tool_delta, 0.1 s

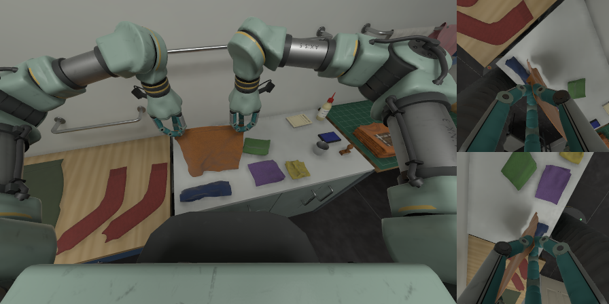R 45 348 379, 0 100 9, 7 9 -99, 0, tips 0 -8 148, 5 4 147, -5 4 148. L -170 349 359, 0 100 8, -9 -8 99, 0, tips 0 7 148, 5 -6 148, -7 -5 148. Base. Head 0 52. Camera 1094, 0 79 62, 100 0 0

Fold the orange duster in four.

R523505500500501506519t500521487i478487483m524485481 L477507500500499506521t500479487i477516482m523515482 B500499519
